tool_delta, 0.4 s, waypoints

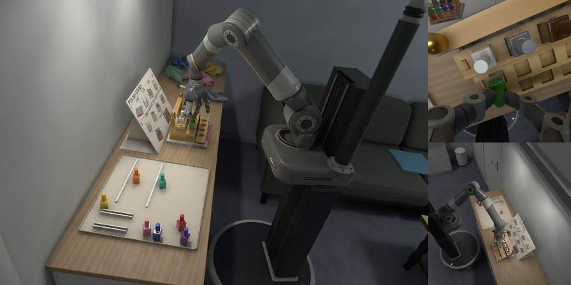R -4 747 1298, 3 100 4, 49 -5 87, 9, tips 0 -18 175, 30 104 173, 0 15 178, -30 96 176. Base. Camera 1687, 8 57 82, 99 -13 0

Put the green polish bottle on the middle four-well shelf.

R501502502500501500491t500513495i500504497m500479490r500500500 B500500500
